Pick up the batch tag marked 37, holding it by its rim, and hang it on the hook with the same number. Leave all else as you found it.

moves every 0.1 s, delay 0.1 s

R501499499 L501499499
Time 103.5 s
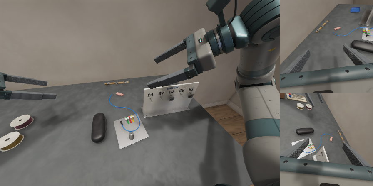C539 R515536331428559537526473593128e623551331 L398563341549562561575506434128e337568234

Re508496495
Re518487487
Re526478479
Re528475476
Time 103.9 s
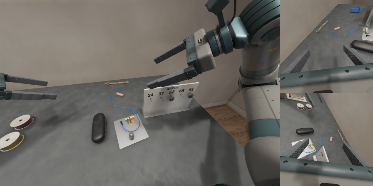C539 R515536331429560537526473593128e627547327 L398563341549562561575506434128e337568234

Re529473473
R501499499e527473473
Re524473473
Re521475475
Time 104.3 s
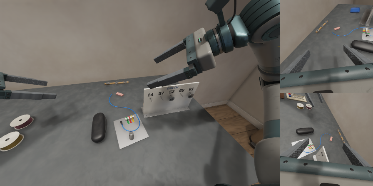C539 R515536331429560537526473593128e634540321 L398563341549562561575506434128e337568234

Re518476476
Re515476477
Re514476477
Re513477478
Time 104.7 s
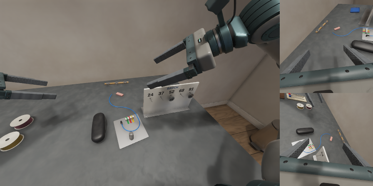C539 R515536331429560537526473593128e641529311 L398563341549562561575506434128e337568234

Re511477478
Re509478479
Re508478480
Re507478480
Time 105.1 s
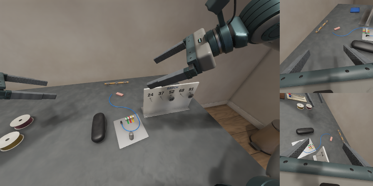C539 R515536331428559537526473593128e643523306 L398563341549562561575506434128e337568234

Re506478480
Re505479481
Re504479481
Re503478481
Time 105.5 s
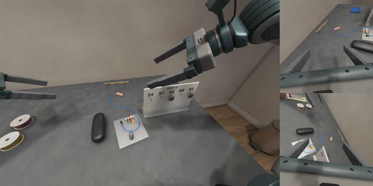C539 R515536331428559537526473593128e646516299 L398563341549562561575506434128e337568234

Re502477480
Re501477480
Re500477480
Re499477480
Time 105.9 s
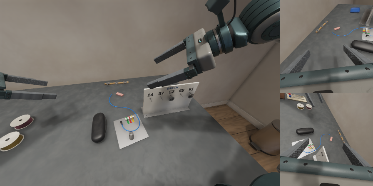C539 R515536331428559537526474593128e646507291 L398563341549562561575506434128e337568234

Re498476480
Re497476479
Re496475479
Re495474478
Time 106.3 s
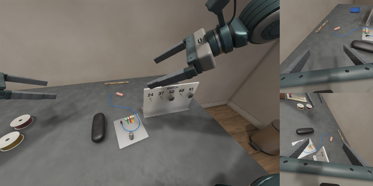C539 R515536331428559537525473593128e646501286 L398563341549562561575506434128e337568234

Re493474478
Re493478481
hold
hold
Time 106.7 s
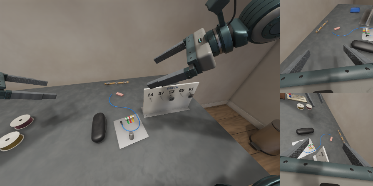C539 R515535331428559537526474593128e644493279 L398563341549562561575506434128e337568234

hold
hold
hold
R508498498500498501460
R517496499500496503460e522538507
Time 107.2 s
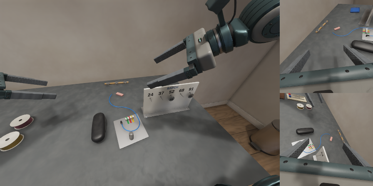C539 R515535331428559537526473593128e644492277 L398563341549562561575506434128e337568235

R530493500500493506460e536567509
R542492501499490508460e541586506
R552491504499486511468e540593497
R558490507499483513500
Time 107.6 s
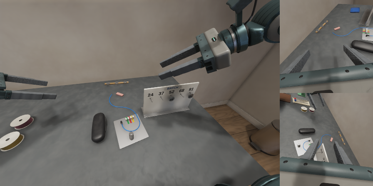C539 R525533331422555530520475595054e653509279 L398563341549562561575506434128e337568234

R556491511499482514500
R551494515499481515500
R542498520499481516500
R533502527499481517500
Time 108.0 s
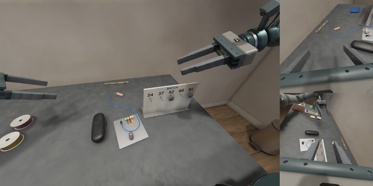C539 R542531335410542513504478598054e662534275 L398563341549562561575506434128e337568234

R520508537499482517500
R507514545499483516500
R491521551499487513500e476485550
R479525553498491510500e471485555
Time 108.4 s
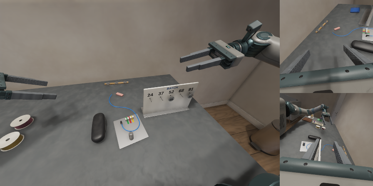C539 R549534347403524492487479597054e660537281 L398563341549562561575506434128e337568234

R468527551498496507500e468488555
R461528549498499504500
R456529546498502502500
R453530544497504500500
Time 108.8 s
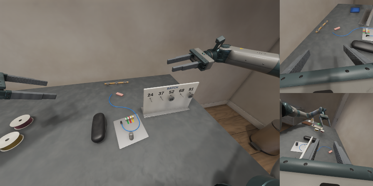C539 R539543364402516486483480597054e651533298 L398563341549562561575506434128e337568234

R451530542497506498500e465499543
R449530541497508496500e463497541
R447529539497509495500e462495538
R446529538497510494500
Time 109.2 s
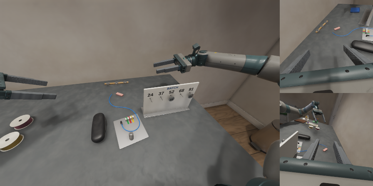C539 R524553379402518491488484598054e639532313 L398563340549562561575506434128e337568234

R446529537496510494500
R445530536496511493500
R445529535496511492500
R444529534496512491500e451491531
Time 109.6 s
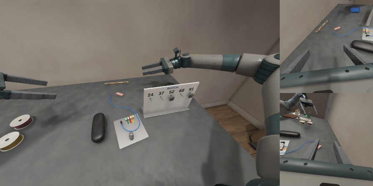C539 R506563391403524500497490599054e627532325 L398563340549562561575506434128e337568234

R444529533496512491500e448490529
R443529532496513491500e444487527
R443529531496513490500e439487526
R443528530496513490500e435485523
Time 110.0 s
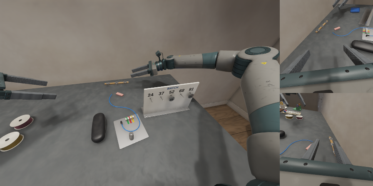C539 R487574402406534510509495599054e610529335 L398563340549562561575506434128e337568234

R443528529496513489500e431485520
R445528528496513489500e426486518
R449525525496513490500
R455522522496511491500
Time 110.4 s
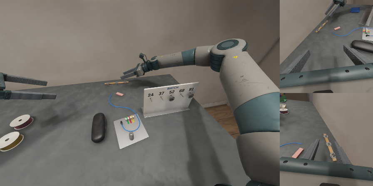C539 R469584412413545520521499598054e589525343 L398563340549562561575506434128e338568234

R466516516497509493500
R476510511498507495500
R487505506
R494501503
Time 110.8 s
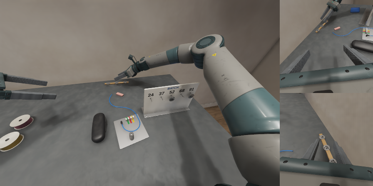C539 R458590418419552526531500595054e571522345 L398563340549562561575506434128e338568234

hold
hold
hold
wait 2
R502498499
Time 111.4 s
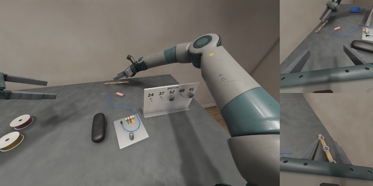C539 R456590418419553527532500595054e568522345 L398563340549562561575506434128e338568234

hold
R503498498
R502498498
hold
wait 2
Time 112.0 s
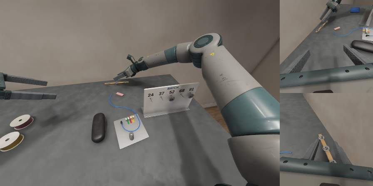C539 R457590418419553527532500595054e568521345 L398563340549562561575506434128e338568234

R499503501
R497507502
R495513503
R494516504
R494519504500501500500
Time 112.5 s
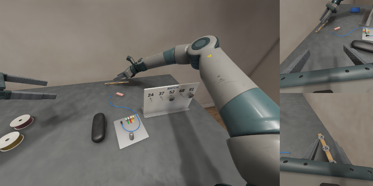C539 R456593419420553527532500595054e567523346 L398563340549562561575506434128e338568234

R494520503
R496517503
R498515501
R500511501
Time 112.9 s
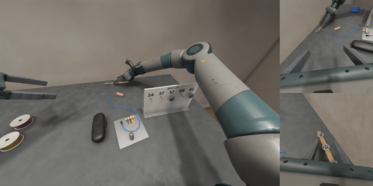C539 R453600420420553527532500595054e564530347 L398563340549562561575506434128e338568234

R501508500
hold
hold
R501499499
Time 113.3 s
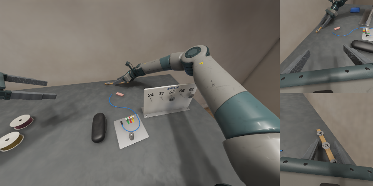C539 R453602421420553527533500595054e564532348 L398563340549562561575506434128e338568234

hold
hold
R501499499500500500473
hold
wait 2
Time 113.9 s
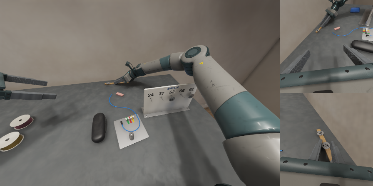C539 R453602421420553527533500595031e564532348 L398563340549562561575506434128e338568234

hold
R501498499501500500495
R501497499
R501494499
R501489499
R502483498
R503475496
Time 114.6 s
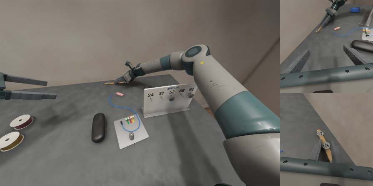C539 R453601421420553528533499595031e564531347 L398563340549562561575506434128e338568234

R505468494
R506466492
R507471492
R505479493e501483495
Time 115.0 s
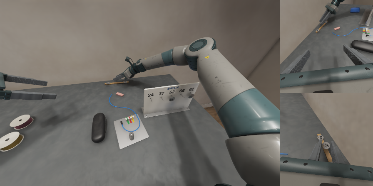C539 R454592419420553528533499594031e566524346 L398563340549562561575506434128e338568234

hold
hold
R501498498
hold
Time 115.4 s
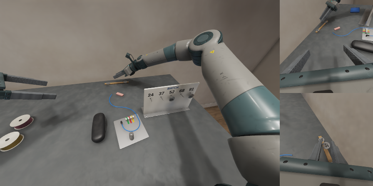C539 R455587418420553528533499595031e567519344 L398563340549562561575506434128e338568234

hold
R504494492500495500500
R508490485499490500500
R513485476499483499500
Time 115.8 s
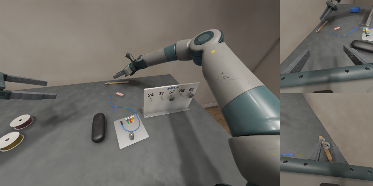C539 R456587417419553526530500595031e567518344 L398563340549562561575506434128e338568234

R517483469498479499500
R518481464498476498500
R518480462497475497500
R519480461497474497500
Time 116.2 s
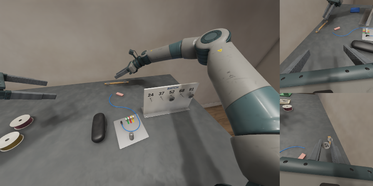C539 R460581407417555506508501600031e572518344 L398563340549562561575506434128e338568234

R520480460496474496500
R520481459496474495500
R521481459496475494500
R521481457495475493500
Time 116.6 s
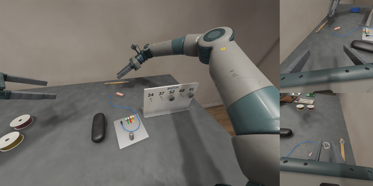C539 R466575394421558481480505598031e573517343 L398563340549562561575506434128e338568234

R521481457495475493500e486500501
R521481457495475491500e485503501
R522483457496476491500e483499501
R523483456496476489500
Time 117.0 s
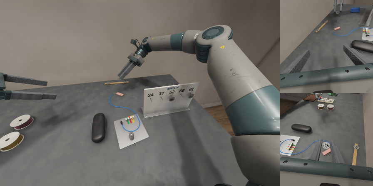C539 R473569381435563458455512588031e570515343 L398563340549562561575506434128e338568234

R523483456497477489500
R523484456497477488500
R524485456498477487500
R524486457498477486500e477483492
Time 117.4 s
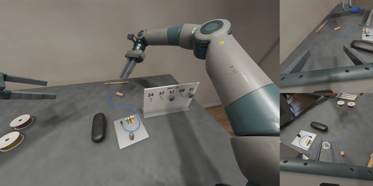C539 R480564367456568442436522574031e566511342 L398563340549562561575506434128e338568234

R525486458499477486500e478480490
R525487458501478486500
R526487459502478486500
R526488460503478486500
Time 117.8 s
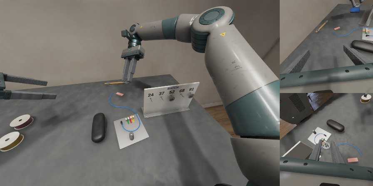C539 R487560353482573434424533556031e560504339 L398563340549562561575506434128e338568234

R526490462504478486500e484476486
R526491464505479486500e485474484
R526492465506479486500e487473482
R527493467507479487500e489474482
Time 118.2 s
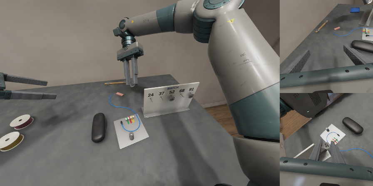C539 R495557341510576436418543538031e557496334 L398563340549562561575506434128e338568234

R527494469508478488500e491475482
R527495471508478489500e493475481
R527496473509478490500e491472477
R527497475509478491500e492471475
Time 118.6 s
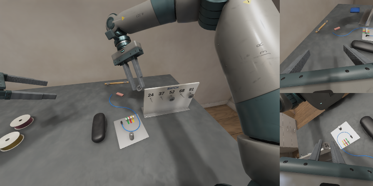C539 R504556331535578449417552522031e555487328 L398563340549562561575506434128e338568234

R527498477509478492500e494473475
R527499479509478492500
R528500481509478493500
R527501483509477494500
